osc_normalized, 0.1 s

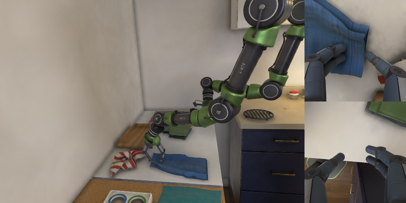R 503 -64 132, 16 7 -98, 70 -71 6, 42, tips 0 -30 145, 12 29 146, -12 29 146. L 595 288 22, -5 -3 -100, 84 54 -6, 40, tips 0 29 145, 12 -28 147, -12 -28 146. Base. Camera -167 997 644, 70 -66 -27, -71 -70 -9

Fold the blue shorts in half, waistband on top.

[0.000, 0.000, 0.000, 0.000, 0.000, 0.000, 0.32, 0.000, 0.000, 0.000, 0.000, 0.000, 0.000, 0.000, 0.000, 0.000, 0.000, 0.000, 0.000, 0.000, 0.000, 0.000, 0.36, 0.000, 0.000, 0.000, 0.000, 0.000, 0.000, 0.000, 0.000, 0.000, 0.000, 0.000, 0.000]
